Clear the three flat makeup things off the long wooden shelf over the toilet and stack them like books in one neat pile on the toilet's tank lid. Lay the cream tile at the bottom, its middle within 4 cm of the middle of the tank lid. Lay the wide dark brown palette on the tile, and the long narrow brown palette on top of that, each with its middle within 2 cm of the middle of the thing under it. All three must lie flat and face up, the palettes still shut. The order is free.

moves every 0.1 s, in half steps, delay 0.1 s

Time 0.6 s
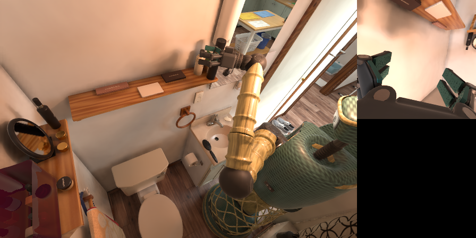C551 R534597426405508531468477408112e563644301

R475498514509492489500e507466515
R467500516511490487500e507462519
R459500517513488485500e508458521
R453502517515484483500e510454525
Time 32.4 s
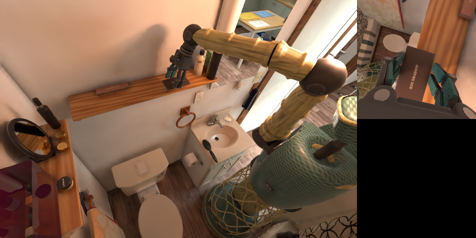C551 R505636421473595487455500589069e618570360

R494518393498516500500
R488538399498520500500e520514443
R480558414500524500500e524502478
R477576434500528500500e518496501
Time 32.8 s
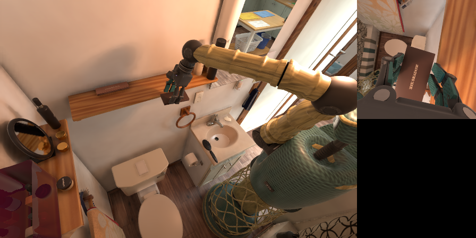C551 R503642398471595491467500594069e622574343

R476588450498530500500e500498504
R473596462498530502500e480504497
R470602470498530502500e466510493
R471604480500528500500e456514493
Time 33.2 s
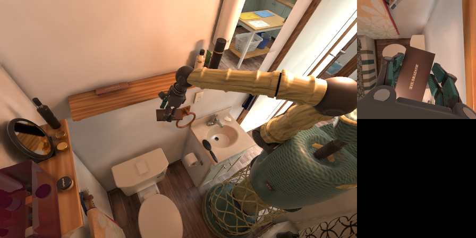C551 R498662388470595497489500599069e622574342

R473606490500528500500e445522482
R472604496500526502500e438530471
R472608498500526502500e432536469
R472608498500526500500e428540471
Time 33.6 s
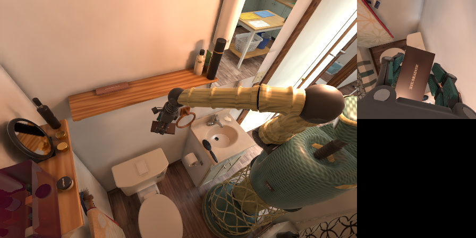C551 R492685385470595503510500600069e610579338

R474606502500524500500e426542474
R473608506500524500500e425546478
R473608508500524502500e423548484
R473606510500524502500e425550486
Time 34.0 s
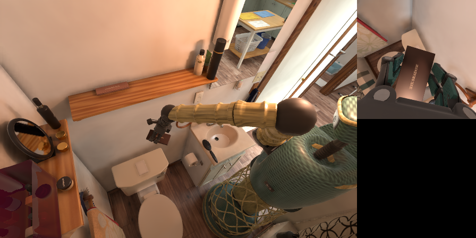C551 R486709386471595508528500596069e594588332

R473606510500522500500e423554488
R473606510500522500500
R473606510500522500500
R473606512500522502500
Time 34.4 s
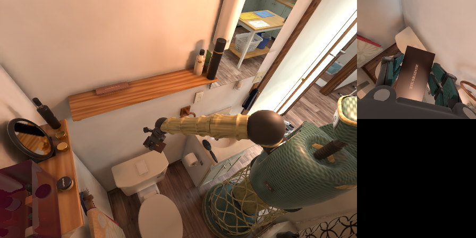C551 R479732387473595513545500589069e577601330

R475606512500522502500e428572493
R473606512500522500500
R473606510500520500500
R473606512500520502500
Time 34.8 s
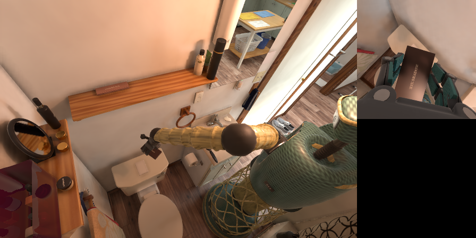C551 R474755390476596518559500581069e561617328

R473606514500520502500e440588496
R473604512500520502500
R473606510502520502500
R473606512502518500500
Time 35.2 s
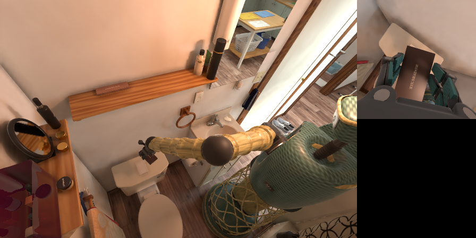C551 R468779392479595521571500570069e548636327

R473604512500518500500e456604499
R473606512498518502500e460608499
R473606512500518502500e464610503
R473606510500518502500e469610506
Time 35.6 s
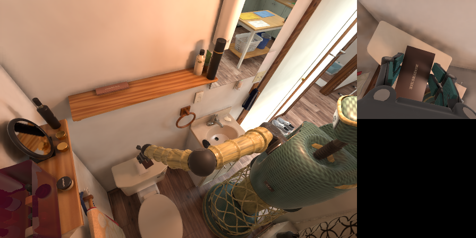C551 R462802394482595524580500560069e538659325

R473606510500518502500
R473602510500516502500
R473596510500514502500
R477584508500510502500
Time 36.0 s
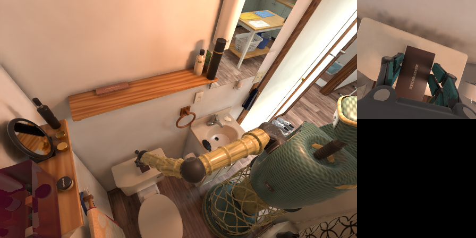C551 R456825396486595527588500548069e533684326

R483570509e491578517
R487554507
R494540506
R496530504
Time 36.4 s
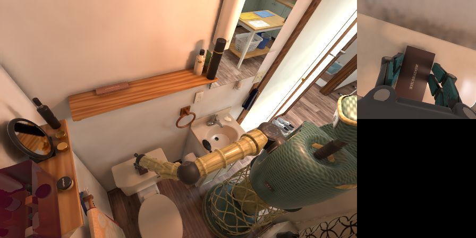C551 R453840397486595527589500545069e531702329

R498522504
R500514502500500500500
hold
hold
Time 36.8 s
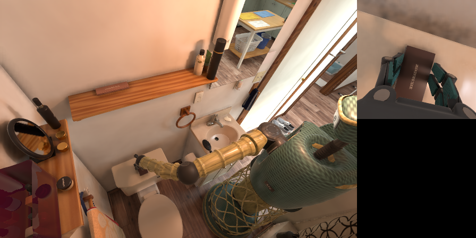C551 R452844397487595527589499546069e531706330

R500504500
R500502500500500500522
hold
hold
hold
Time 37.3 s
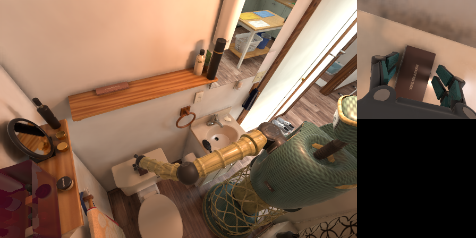C551 R452845397487595528589499546092e531707330

R502494500
R502482500
R500468496500500502476
R505450488
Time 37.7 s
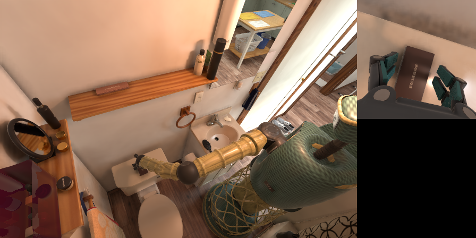C551 R452842397486595527589500546092e531705330

R512436479e512448469
R512416475500498498500
R512402473500496498500
R508392475500492500500e522410470
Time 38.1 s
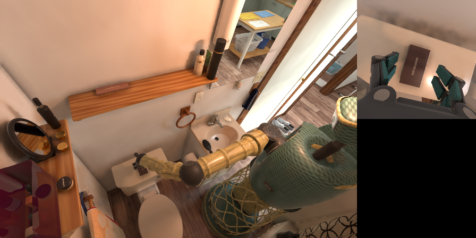C551 R454827393485595527588501547081e533693325

R510392477500488500500e526412470
R508390479502486500500e528410476
R506392476502486498500e532412478
R506392478502484498500e533414482
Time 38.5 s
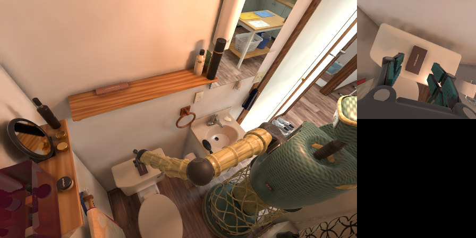C551 R456803388482595526584501555068e538672319

R505390480500484500500e535414487
R506390478500484500500e539416487
R506390478500482500500e541420489
R504392478502482500500e543422491
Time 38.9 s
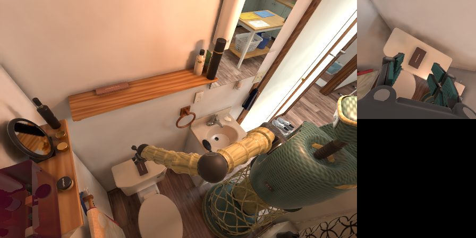C551 R457780383478595523576501565068e546652317

R504390478502482500500e545424493
R504390478500482500500e547428493
R506392478500482500500e548432496
R504392478500482500500e548434500
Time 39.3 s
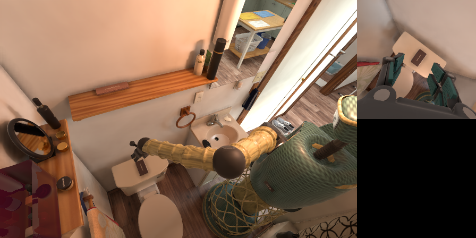C551 R458756379475595520566502575068e556635315

R503390480500482500500e550436502
R501388480500480500500e550438504
R501390480502480500500e549428522
R501390480502480502500e549420536
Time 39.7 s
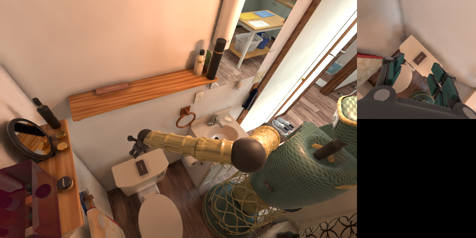C551 R459732374471594517555502584068e567620315

R501388482500478502500e550430530
R503390482500478500500e547442522
R501392482500478500500e545450521
R499392482500478500500
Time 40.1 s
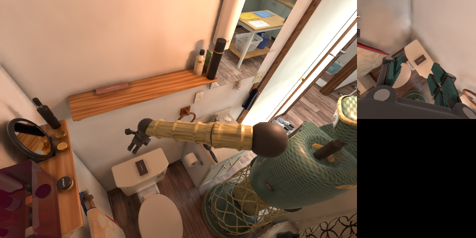C551 R460708370468594512540502592068e578605321

R499390486500478502500
R499388488500476502500
R497390490500476502500e532460532
R494392494500474502500e528464534
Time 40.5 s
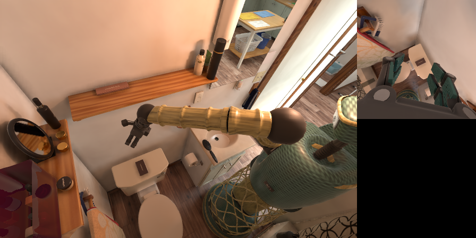C551 R459684367465593506523502597068e588595328

R492392495500474500500
R490390501502472500500
R487390509502470502500
R483394519500468502500e499472564
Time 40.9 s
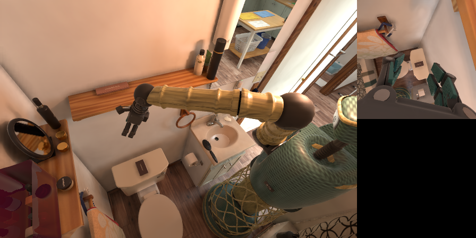C551 R457660366464593500502501600068e593587336

R474400528500466502500e485482563
R465414545500466502500e472488578
R457434563500466502500e461492593
R450458580500470504500e450500601
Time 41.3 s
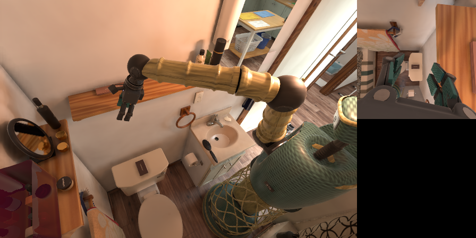C551 R451639374464593491477500597068e591582351

R447480590500476504500e445510598
R447498590500480502500e441520590
R452510583500484502500e444524578
R459518571500490502500e453524563
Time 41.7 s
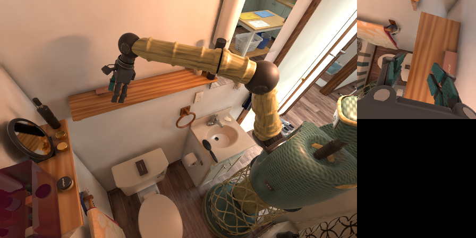C551 R440635393465592484460500591068e579584372

R470516558500494502500e462522549
R479512543500496502500e473518536
R484510529e480514525
R491508519e487508515
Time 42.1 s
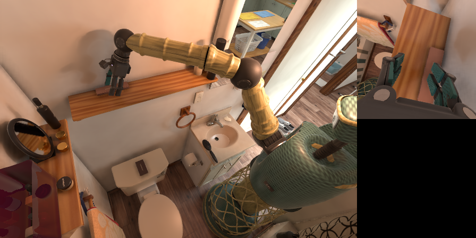C551 R433639405465592482455500589068e570589384

R495504510500498500500
R500500504
hold
R502498498
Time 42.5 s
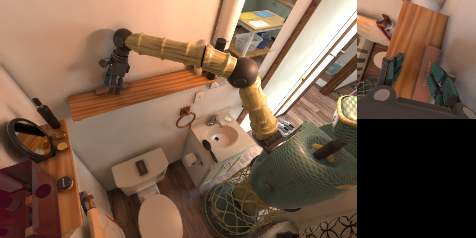C551 R432640408466592482454501589068e568591387

hold
hold
hold
R496506494
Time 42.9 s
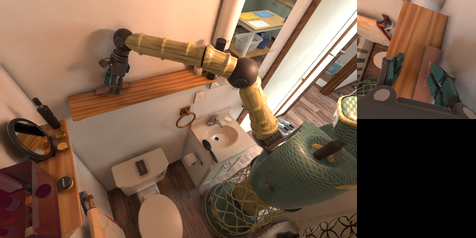C551 R432640408466592482454500589068e568591387

R493514487
R495518490
R498516494
R502512498
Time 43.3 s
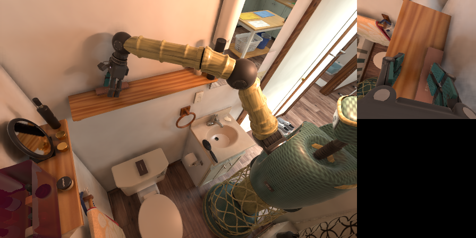C551 R431643406466592482454500589068e567592386

R504510498
R507510490
R509508481500500500500
R512508473
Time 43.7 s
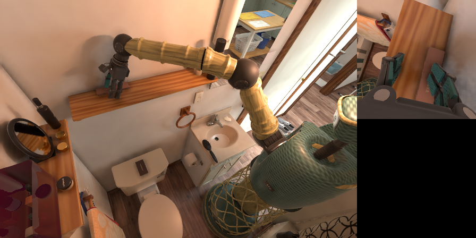C551 R432644405465592483454499589069e568591385

R512508469
R512508471
R512506477
R505496490
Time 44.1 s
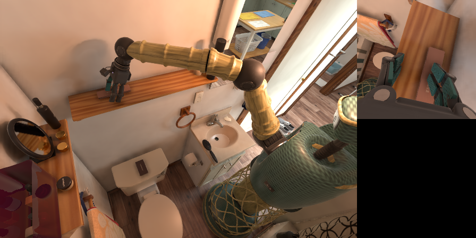C551 R434644399465592483454499589068e571589381

R498484506e494504506
R492476523e487508515
R491474535
R493480536
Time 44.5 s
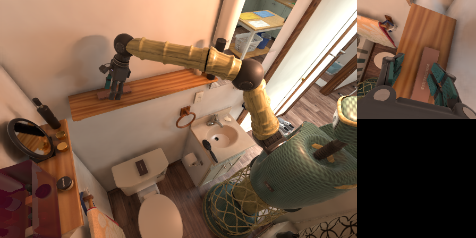C551 R433641402465592482454500589068e571589382

R494488528
R495494516
R497498508
hold
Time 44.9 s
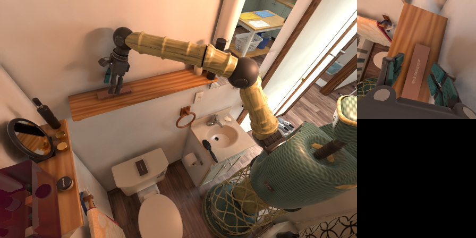C551 R432639407465592482454500589068e568591386

hold
hold
hold
R496512500
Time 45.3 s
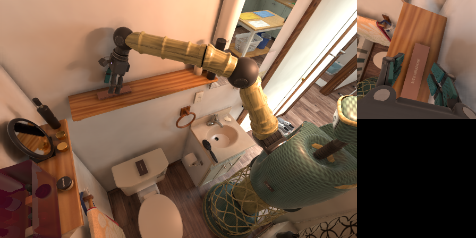C551 R432639408465592482454500589068e568591387

R494524502
R494526504
R498522502
R502516498
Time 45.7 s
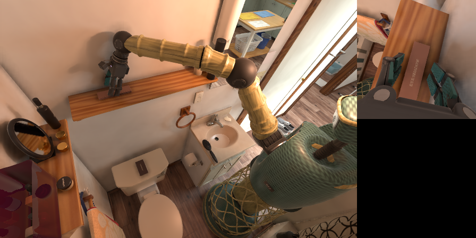C551 R430643409465592482454500589068e567592387

R502510496
R502504498
hold
hold
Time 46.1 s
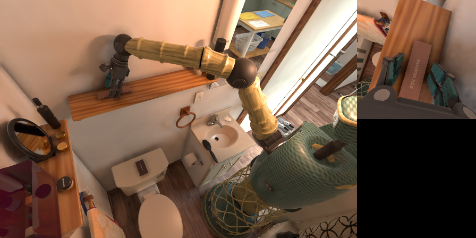C551 R431646408465592482454500589068e567592387

R502500500500500500460
R502498498500500500460
R502498496500500500460
R502498498500500500460
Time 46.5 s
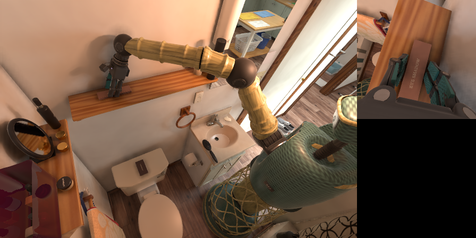C551 R431646408465592482454500589045e567592387

R500500498500500500490
R500500500500500500490
R502498498500500500490
R502490498
R502482496
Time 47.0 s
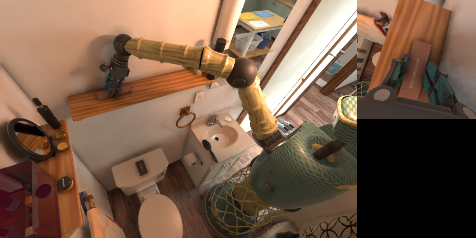C551 R431646408465592482454500589045e567592387

R504472494
R507466488
R509468485e505494486
R511476483
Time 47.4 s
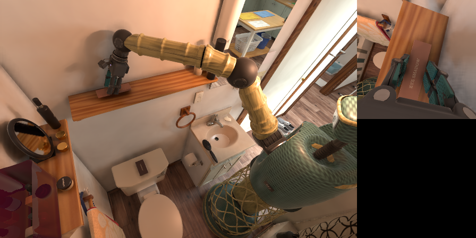C551 R431640407465592482454500589045e568591387

R507488488
hold
hold
hold
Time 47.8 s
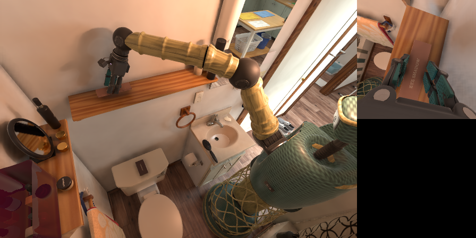C551 R432638405465592482454500589045e569590385

R511494481
R523488460
R535484440
R544484427
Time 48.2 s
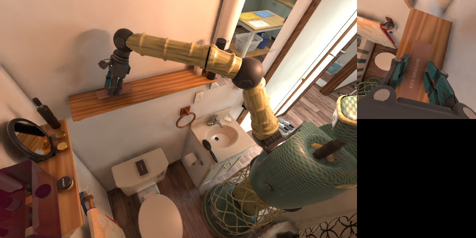C551 R435637400465592482454500589045e571588383

R548490415e551474440
R551500408e553476430
R551518408500510498500
R551536414500520498500
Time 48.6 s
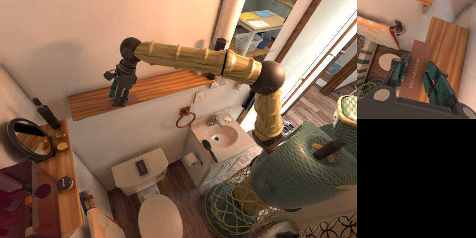C551 R445636382465592482455500589045e582582370

R545562429500528500500
R536580449500532500500
R526596468500534498500e516520415
R519606483500534498500e502528418
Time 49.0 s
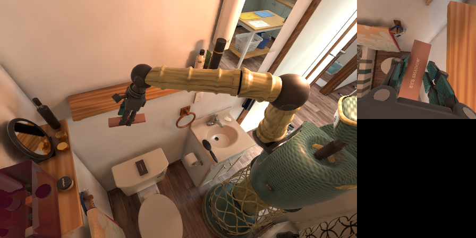C551 R454651368462592490476500597045e592581352

R514610495500534498500e493532429
R512608503500534500500e485534439
R510608507500532500500e480538446
R507608511500532500500e474542450
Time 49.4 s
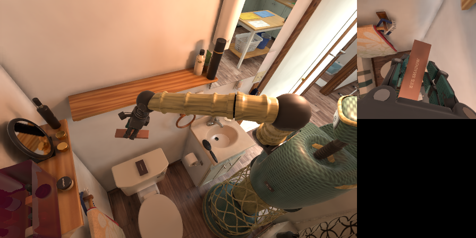C551 R457675367461592500502500600045e591588336

R505610512500530500500e467546453
R505608514500528500500
R505608516502528500500
R503606518502528500500
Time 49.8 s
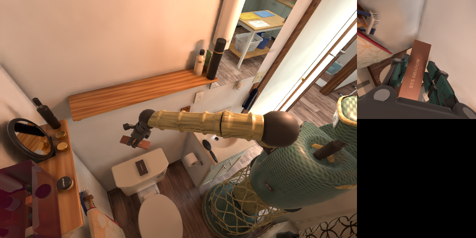C551 R458699370462592509524501597045e584597327

R501608520500528500500e452558468
R501608520500526500500e452562472
R501608520500526500500e452564474
R501608520500526500500e449566478
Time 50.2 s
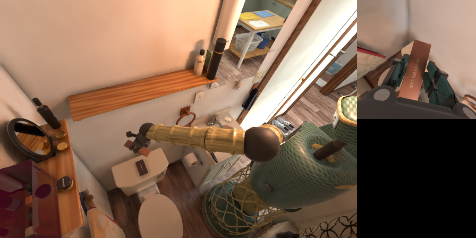C551 R458723375465592517544500590045e574610320

R500608522500526500500e449568482
R500608522500524500500e449572484
R498608522500524500500
R499606520500522500500
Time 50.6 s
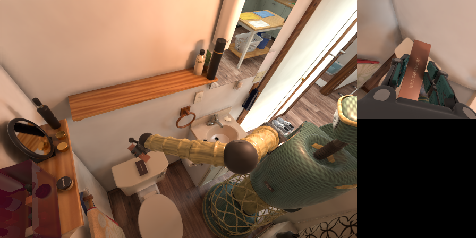C551 R458747380469592523560500580045e563625316

R499608520500522500500
R499608520500522502500e457586491
R497608520500522502500
R497608520500520500500
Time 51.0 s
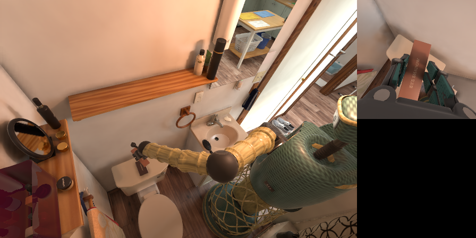C551 R457771384474592528573500568045e552643314

R497606520500520500500
R497606520500520502500e466596501
R497608520500518502500e470598504
R495608520500516500500e471600510
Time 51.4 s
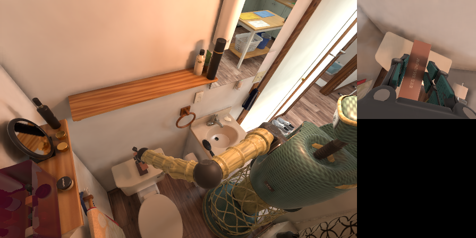C551 R456795389478592532583500556045e544664314

R495606520500514500500e473600514
R495604518500512502500
R493600518500508502500
R493590516500504500500
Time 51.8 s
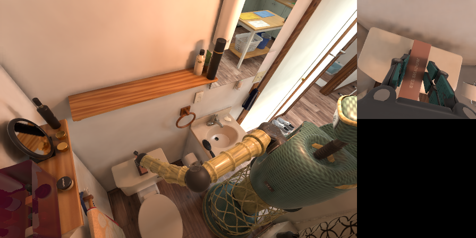C551 R454819393482592535589500547045e538686316

R493576514
R495562512e488550523
R497546508e493542516
R498534502
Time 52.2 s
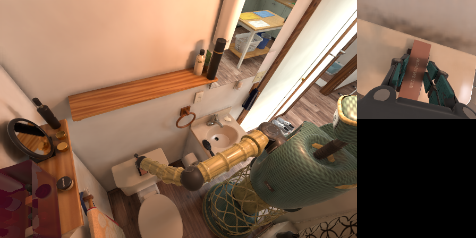C551 R453835396483592535589499545045e535701322

R500524500
R500516500
R500508500
hold
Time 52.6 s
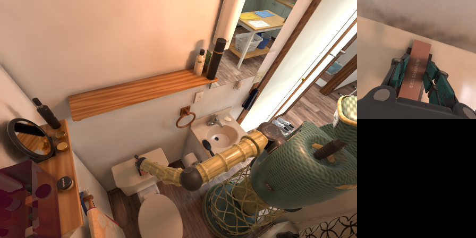C551 R452840397482592536589499546045e535706323

hold
hold
R502502500498500500522
hold
hold
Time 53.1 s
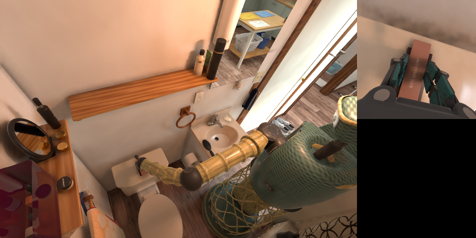C551 R453840397482592535589500546055e535706323

R500498498
R500494498
R502486494
R505474490
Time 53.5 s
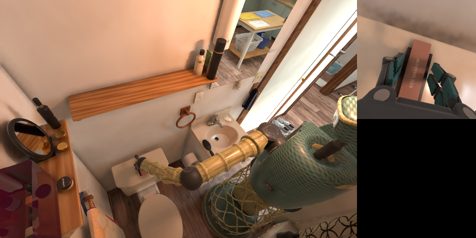C551 R453840397483592535589500546067e534706324

R508462477
R513454463500500500540
R514448443500500500540
R515448431500500500540e541472437
